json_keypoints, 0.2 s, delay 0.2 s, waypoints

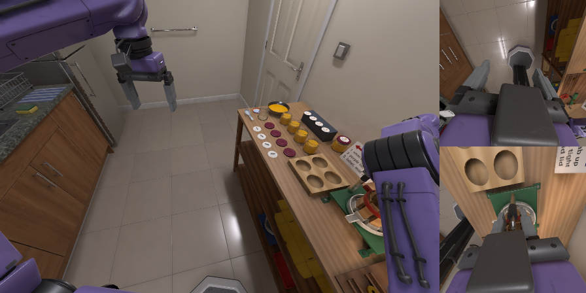R 556 -540 204, 0 1 -100, 32 -95 -1, 34. L 494 227 482, 0 0 -100, 0 -100 0, 94. Base. Camera 132 8 707, 70 8 -71, 11 -99 0
{"right": {"points": [555.8, -540.8, 324.3, 547.3, -514.2, 204.6, 564.6, -565.0, 204.1]}, "left": {"points": [494.3, 227.1, 602.2, 494.3, 170.2, 482.1, 494.3, 284.2, 482.2]}, "base": [0.0, 0.0, 0.000]}

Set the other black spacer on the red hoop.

{"right": {"points": [524.5, -544.3, 387.8, 514.7, -515.2, 268.2, 533.2, -569.9, 267.3]}, "left": {"points": [494.2, 227.5, 602.3, 494.3, 170.5, 482.3, 494.2, 284.5, 482.3]}, "base": [0.0, 0.0, -0.001]}
